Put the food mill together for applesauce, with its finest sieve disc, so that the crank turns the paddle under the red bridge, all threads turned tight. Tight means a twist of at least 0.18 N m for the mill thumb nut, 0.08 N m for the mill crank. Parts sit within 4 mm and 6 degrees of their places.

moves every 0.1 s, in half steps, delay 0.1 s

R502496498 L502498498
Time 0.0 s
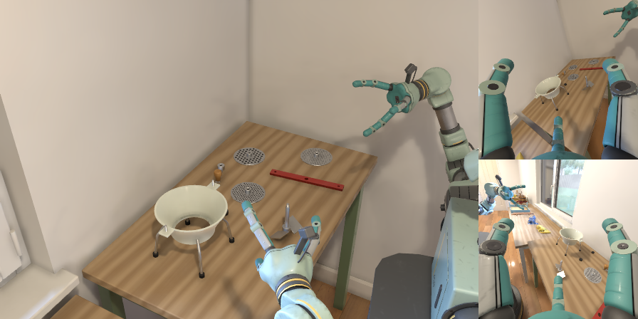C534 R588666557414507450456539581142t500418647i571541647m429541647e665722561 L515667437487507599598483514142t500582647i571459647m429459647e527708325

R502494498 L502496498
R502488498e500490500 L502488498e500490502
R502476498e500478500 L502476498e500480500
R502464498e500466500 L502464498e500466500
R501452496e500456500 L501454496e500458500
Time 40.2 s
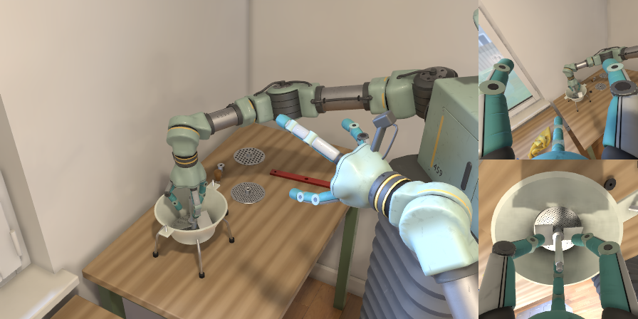C534 R465722524501600501599499490051t500466647i529517647m471517646e530655549 L527610422444507583581483556142t500582647i571459647m429459647e587651328

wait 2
R504492501
R504462499
R504424501
R523400517503492506500
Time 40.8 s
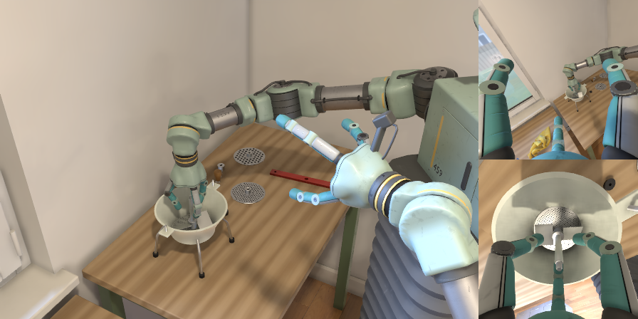C534 R465721524502600501599499490054t500465647i530517647m470518646e530655550 L527610422444507583581483556142t500582647i571459647m429459647e587651328

R553400538506482509500
R587438563508470515500
R610480582509462519500
R624514592513456518500
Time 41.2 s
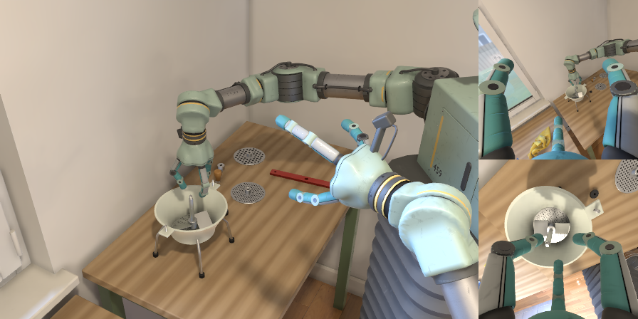C534 R471706529496600504600504499054t500465647i530517647m470518646e535646563 L527610422444507583581483556142t500582647i571459647m429459647e587651328

R626526596515452520500
R628530593517452518500
R628530591517452518500
R628532591518454513500
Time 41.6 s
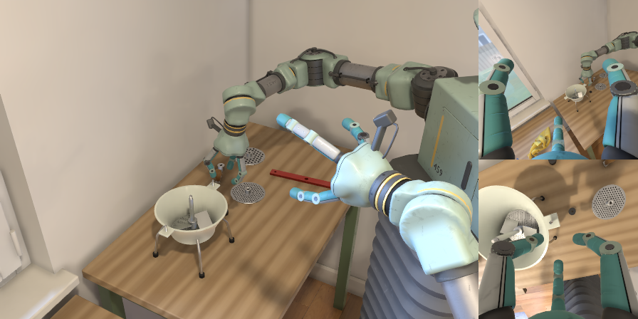C534 R491709546482598510595515526054t500465647i530517647m470518646e556647586 L527610423444507583581483556142t500582647i571459647m429459647e587651328

R626534592522454511500
R625540590523456503500
R623544588522458497500
R621548588520458489500
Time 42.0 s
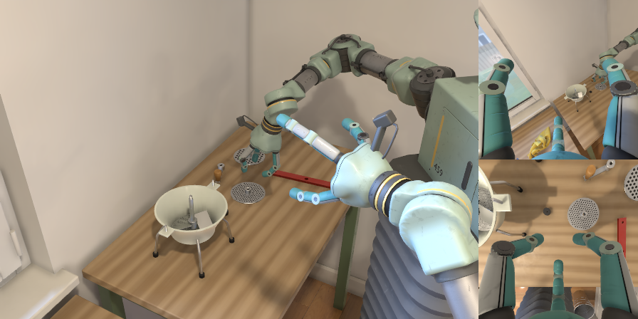C534 R512715562472595515583517553054t500465647i530517647m470518646e579642600 L527610422444507583581483556142t500582647i571459647m429459647e587651328

R619550589520458485500
R619554589522460482500
R619554589521460480500
R619554587521460480500
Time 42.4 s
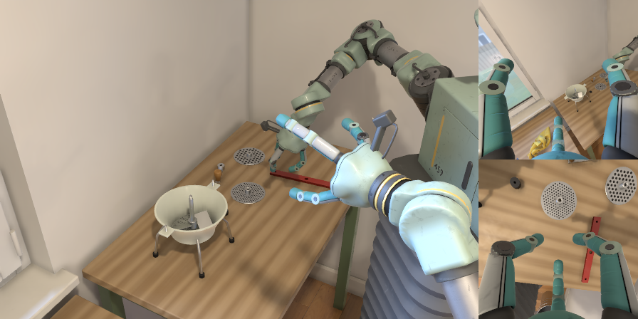C534 R533724578474595520568503573054t500465647i530517647m470518646e596635605 L527610422444507583581483556142t500582647i571459647m429459647e587651328

R617552587519460479500
R605546579517464481500
R589538567514470484500
R561524541509480491500
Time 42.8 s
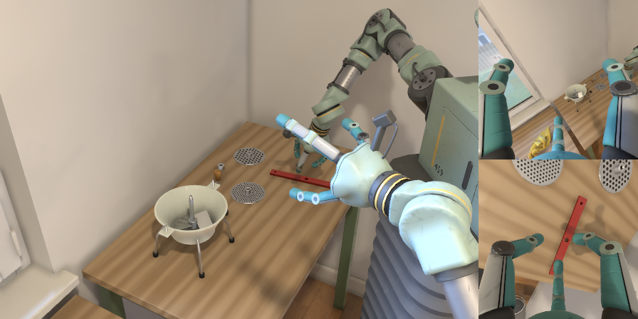C534 R552734593480595526549487586054t500465647i530517647m470518646e604628606 L527610422444507583581483556142t500582647i571459647m429459647e587651328

R532512521
R513502504502498498500
hold
R502498498
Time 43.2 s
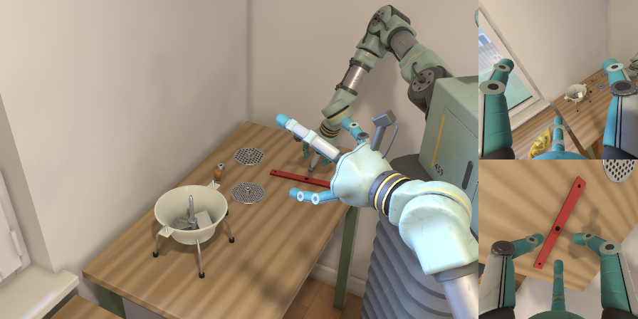C534 R560738599482594528540482590054t500465647i530517647m470518646e606626606 L527610423444507583581483556142t500582647i571459647m429459647e587651328

hold
hold
hold
R496516513487500492500
R490536528473500484500
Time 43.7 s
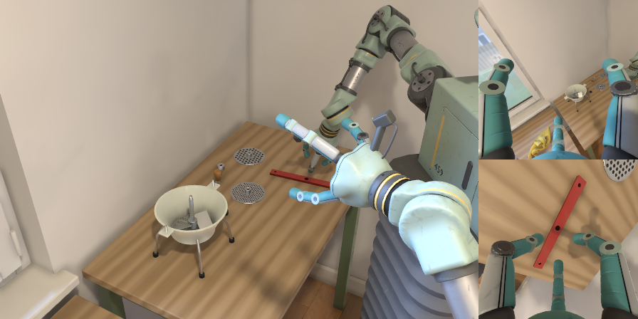C534 R560738599482594528541481589054t500465647i530517647m470518646e606626606 L527610422444507583581483556142t500582647i571459647m429459647e587651328

R484552539464500479500
R482560539462500478500
R481560535467500481500
R485558523476500488500
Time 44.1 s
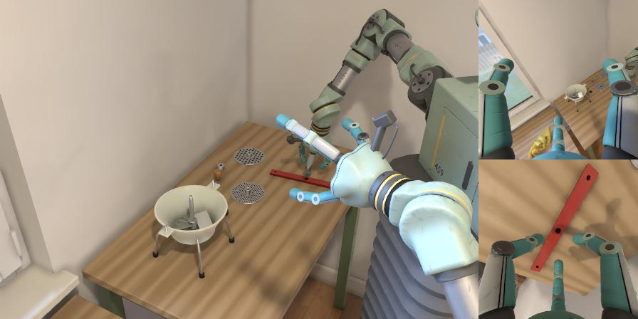C534 R558746604493599511539492592054t500465647i530517647m470518646e602630606 L527610422444507583581483556142t500582647i571459647m429459647e587651328

R494552511485500494500
R500544502
R504534499
hold
